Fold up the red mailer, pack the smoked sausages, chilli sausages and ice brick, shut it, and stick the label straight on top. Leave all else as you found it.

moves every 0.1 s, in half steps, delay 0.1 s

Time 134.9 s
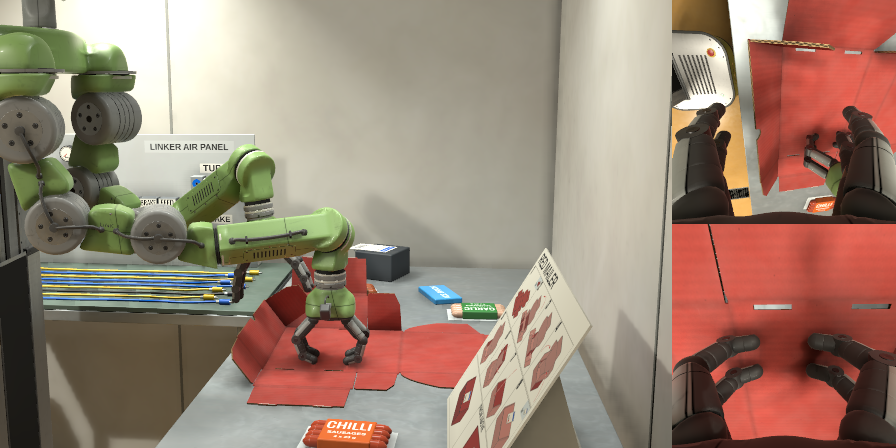C510 R496632624501600500400501508047t518469631i518532630m482532630r482468630e421566610 L466607657513599493599486491126t518574646i518426647m482426647r482574647e395579690

L516584496510500526500
Rm500508506e492508500 L528570495508500517500
L542552494504500507500
Rt501499502 L548538495500500502500
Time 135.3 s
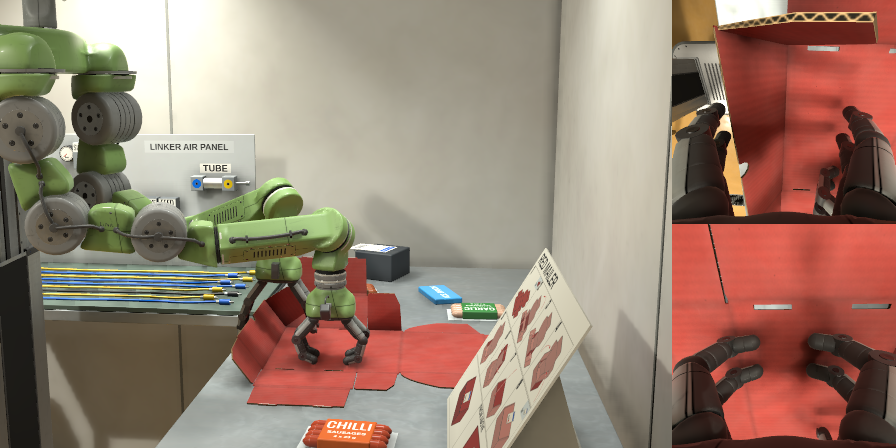C510 R496632624500600500400500508047t518469631i518532630m482532630r482468630e421566610 L469623656497600500599503490126t518574646i518426647m482426647r482574647e403580687

L544528496
L530522497
R493546497t500500501 Li500506503m500507503
Li500506503m500507503
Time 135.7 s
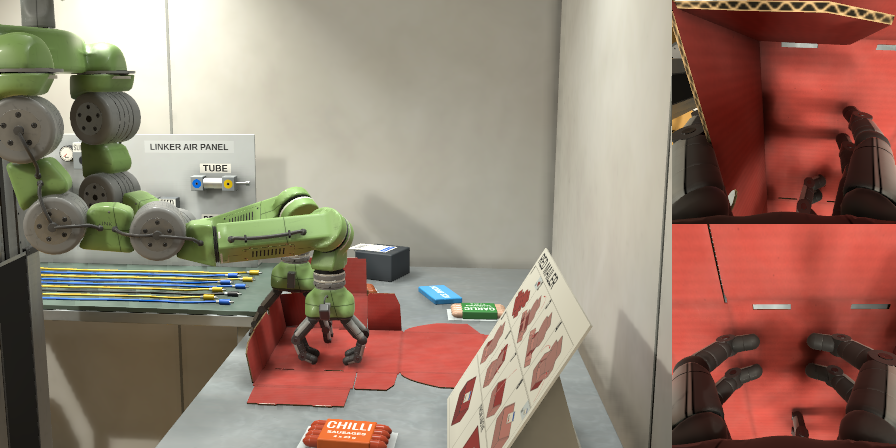C510 R496632624501600500400501508047t519469631i518531630m482531630r482468631e420565610 L476627655496600500599504490126t518574646i518424645m482423645r482574647e410580684

Rm500509505r500499501 Lm500506503
Rm500509506 L502510501i500504502
L502514501
Ri500501505 L504518501
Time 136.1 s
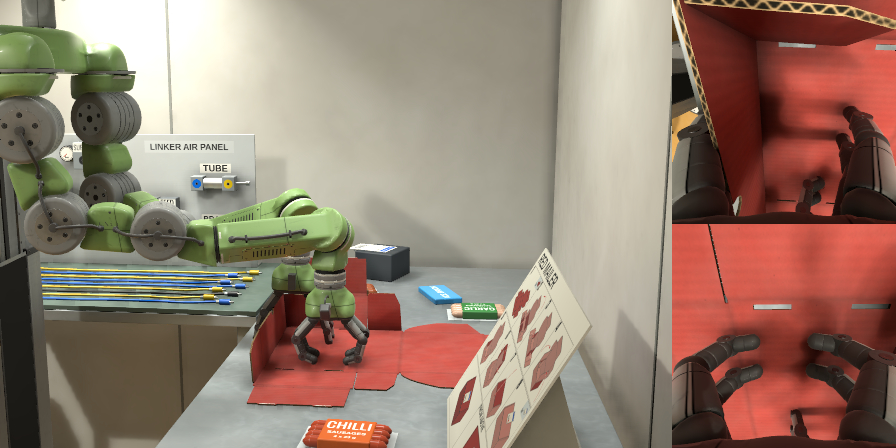C510 R496632624501600500400501508047t519469631i518532630m482532630r482468631e421565610 L476627655497600500599503490126t518574646i518428647m482428648r482574647e410581684

L502522501
Rr500499502 L502526501m500501500
L502526501t500500501i500499500m500500499
R493548497r500500501 Lm500499500
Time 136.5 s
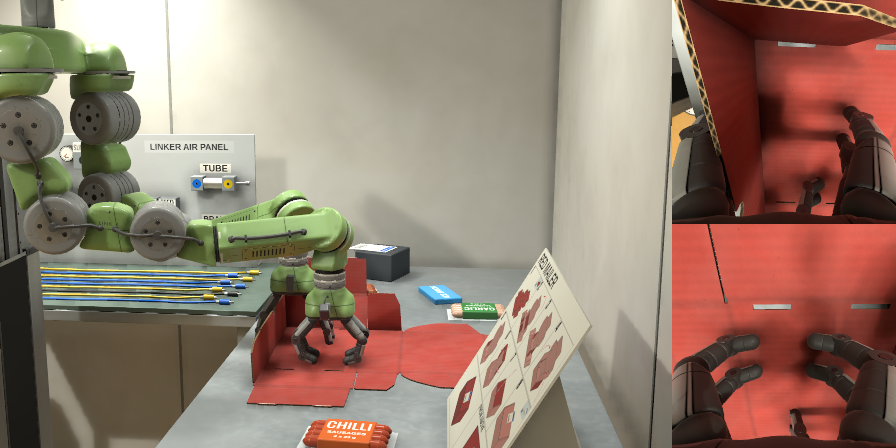C510 R495632624501600500400501508046t519469631i518531630m482531631r482468631e421565610 L476628655500600499600500490126t518574646i518428648m482429648r482574647e408582685

Ri500502504m500510505 Lm500498500
Li500499499m500498499
R505504497i500503504m500511505
R486490483t499500501 L504526501m500499499
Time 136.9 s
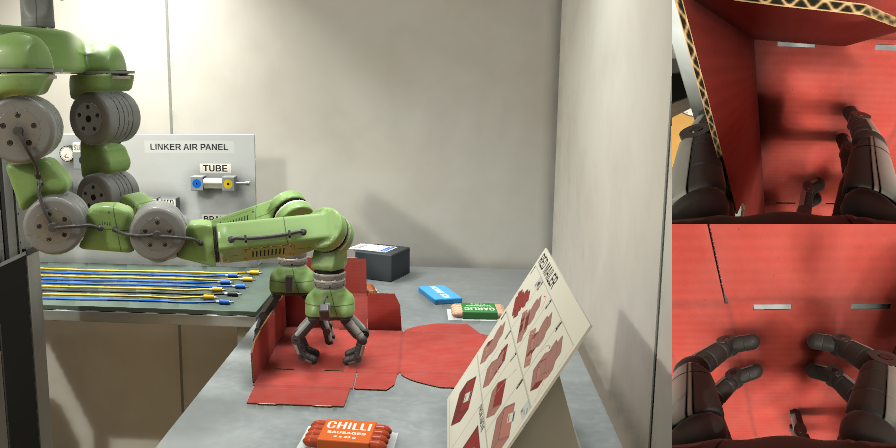C510 R495631624501600500400501508046t519469631i518530631m482531631r482468631e421565610 L476628655501600500600499490126t518574647i518427647m482427647r482574647e408583685

R463474466r500501500 L502530501
R448446455t500500499i500499498m500496498r500501499 L494532501
R450422452i500498497m500492496 Lt500498500r500499500
R444426447i500498497m500491496 L492532502i500502501m500502501
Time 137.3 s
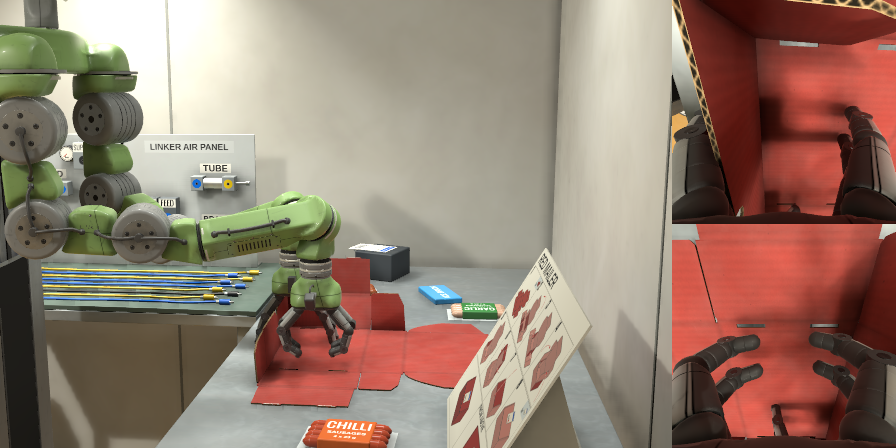C510 R488623617501600500400501508048t518469632i518533633m482539634r482468631e413565607 L477629655502600500600498490126t519576646i518425646m482425646r482576646e408583685

R437442441498500500500e437492478 L495534503t500496501i500502501r500497501
R427462435498502500500i500500499e429512478 Lt500495502
R424478432500502498500 L492536502t500495502m500502501r500496501
R429500437 Lt500494503r500496502
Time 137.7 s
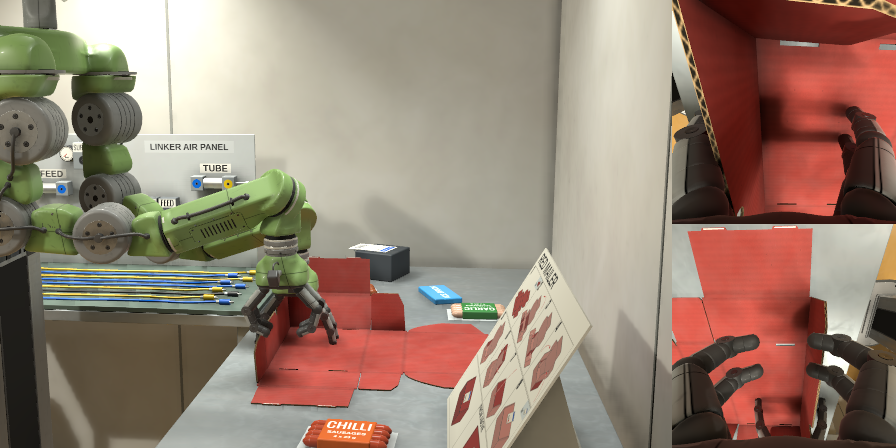C510 R473611603503600500400503509047t518468631i518531631m482532631r482469631e399564602 L478629655502600499600498490126t519577645i518425646m482425646r482576645e408583685

R440520446498502500500 Li500503502
R465546467498500500500 Lt500493503r500495503
R494562485499496502500 Lt500492503i500504502m500503502
R525548494499484502500 Lr500494502
